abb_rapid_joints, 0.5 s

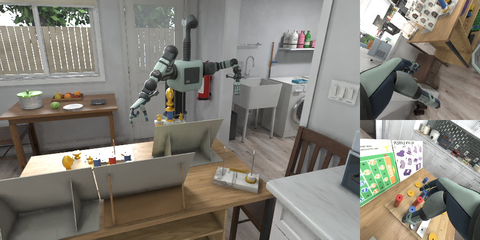R joints 128 13 -45 85 -1 -13 75, 502 -616 1087, 36 -5 -93, -13 -99 0, 49, tips 12 -3 105, 13 81 105, 5 36 62, -8 33 55. L joints 99 133 99 136 72 -27 -118, 217 401 1048, 0 1 -100, -77 64 0, 81, tips 13 10 103, 18 -89 104, 3 -90 105, -11 -90 102. Torso joints 814. Base. Camera 1568 -1073 1507, -78 52 -34, 56 83 1
T_ROB_R: MoveAbsJ [128.3,13.0,-45.0,85.4,-1.3,-12.8,74.8], vmax, fine, tool0;
T_ROB_R: g_MoveTo 48.5;
T_ROB_R: Set_thumb [12.4,-2.5,104.6];
T_ROB_R: Set_index [12.7,81.0,105.3];
T_ROB_R: Set_middle [5.3,36.2,62.2];
T_ROB_R: Set_ring [-8.3,33.5,55.1];
T_ROB_L: MoveAbsJ [98.6,132.5,99.2,135.9,72.4,-27.0,-117.9], vmax, fine, tool0;
T_ROB_L: g_MoveTo 80.6;
T_ROB_L: Set_thumb [12.6,10.3,103.3];
T_ROB_L: Set_index [17.7,-89.0,104.3];
T_ROB_L: Set_middle [3.4,-89.5,105.3];
T_ROB_L: Set_ring [-10.6,-90.1,102.1];
Set_torso [814.4];
Set_base [0.0,0.0,0.0];

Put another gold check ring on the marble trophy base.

T_ROB_R: MoveAbsJ [127.7,16.9,-47.8,106.3,-4.2,11.4,70.4], vmax, fine, tool0;
T_ROB_R: g_MoveTo 48.0;
T_ROB_R: Set_thumb [12.7,-2.3,104.6];
T_ROB_R: Set_index [12.8,80.8,105.2];
T_ROB_R: Set_middle [5.3,36.2,62.3];
T_ROB_R: Set_ring [-8.4,33.7,54.3];
T_ROB_L: MoveAbsJ [98.6,132.4,99.4,135.9,72.4,-27.1,-117.7], vmax, fine, tool0;
Set_torso [813.5];
Set_base [0.0,0.3,0.0];
